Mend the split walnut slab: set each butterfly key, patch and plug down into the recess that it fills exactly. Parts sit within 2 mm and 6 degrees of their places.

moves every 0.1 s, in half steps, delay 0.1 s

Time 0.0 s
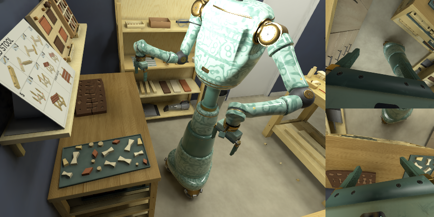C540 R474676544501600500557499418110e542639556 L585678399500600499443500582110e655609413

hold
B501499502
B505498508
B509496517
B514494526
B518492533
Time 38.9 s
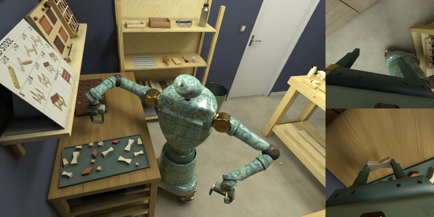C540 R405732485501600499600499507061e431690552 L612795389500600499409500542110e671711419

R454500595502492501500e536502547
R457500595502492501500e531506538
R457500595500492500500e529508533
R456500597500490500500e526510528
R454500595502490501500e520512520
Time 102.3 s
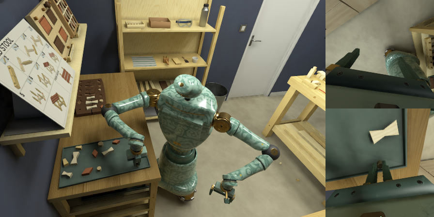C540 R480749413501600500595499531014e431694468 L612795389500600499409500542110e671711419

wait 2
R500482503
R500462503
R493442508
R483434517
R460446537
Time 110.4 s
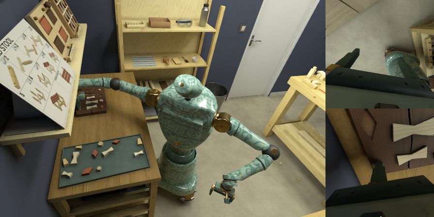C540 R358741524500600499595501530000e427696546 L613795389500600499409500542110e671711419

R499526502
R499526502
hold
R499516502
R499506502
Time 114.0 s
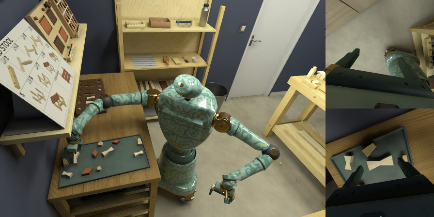C540 R387742419481598497483500598098e422692489 L612795389500600499409500542110e671711419

R500502503
hold
hold
hold
R502510501
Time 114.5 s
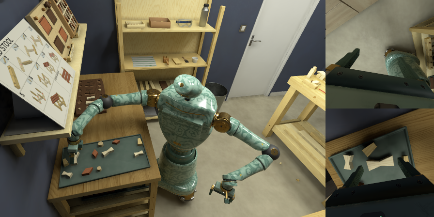C540 R387743419480598496481500598098e422693489 L612795389500600499409500542110e671711419

R502520501501500498500
R500522503e500502500
R502520501
R502514501
R500508500
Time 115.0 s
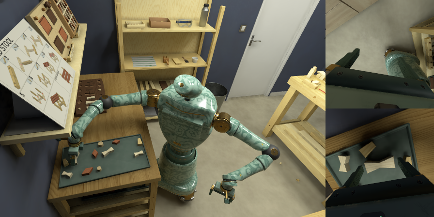C540 R387748419481598497481500598098e422694489 L612795389500600499409500542110e671711419

hold
hold
R502498501500502500460
R502498501500502500460
R500500500500500500460
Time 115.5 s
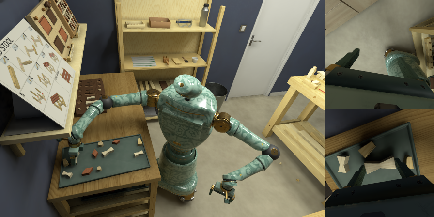C540 R387748419481598497482500598082e422694489 L612795389500600499409500542110e671711419

R500500500500500500490
R502500501500500500490
R500500503500500500490
hold
hold
R500500500
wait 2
R500482500
R500462503
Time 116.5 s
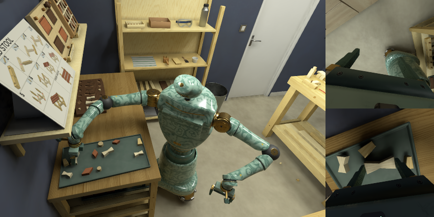C540 R387748419481598497482499598082e422694489 L612795389500600499409500542110e671711419

R499442510
R499432523
R492442554498510499500
R486458586498520499500
R483478605500526500500
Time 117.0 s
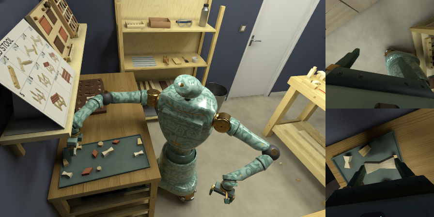C540 R386734427480598497487500599082e421689495 L612795389500600499409500542110e671711419

R482494612501528498500
R484500610501530498500
R484502610501532498500
R484502613501530498500
R482502612501530498500
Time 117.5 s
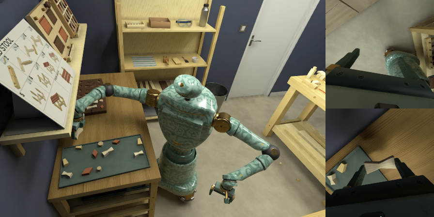C540 R381732457480598502514500599082e419690519 L612795389500600499409500542110e671711419

R482502612501532498500
R484502610501532498500
R485500609502530501500
R484500613502530501500
R484500610501530498500
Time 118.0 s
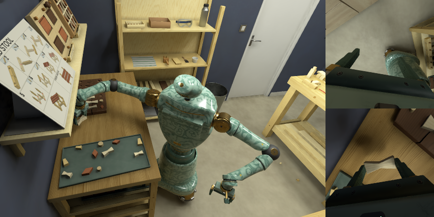C540 R376732487481598508541500591082e424694540 L612795389500600499409500542110e671711419

R485500609501530498500e526518552
R485500612500530500500e526520549
R485500609500530500500e526518544
R484500610502532501500e525512538
R483502607502530501500e525510532
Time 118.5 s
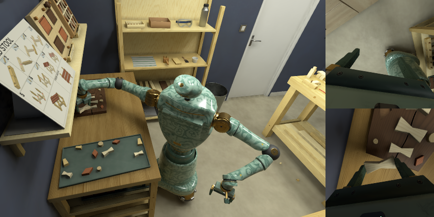C540 R371732517485598513566500575082e432698554 L612795389500600499409500542110e671711419

R485500606500530500500e517510526
R485500609501530498500
R485500612502530501500
R485500612502530501500
R483498607502530501500e502508501
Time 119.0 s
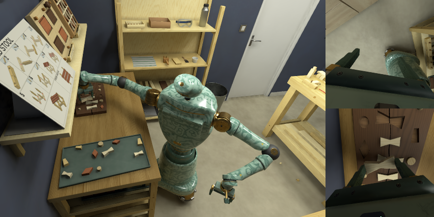C540 R367732547489598516585500553082e437701561 L612795389500600499409500542110e671711419

R483500605502530501500
R486504599502530501500
R489508586503530500500
R492516562503526500500
R493520536502522501500
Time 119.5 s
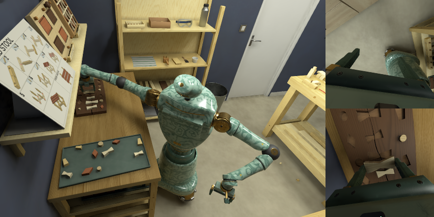C540 R363734573495598519596499527082e436700560 L612795389500600499409500542110e671711419

R496516517502514501500
R498512506502508501500
hold
hold
hold
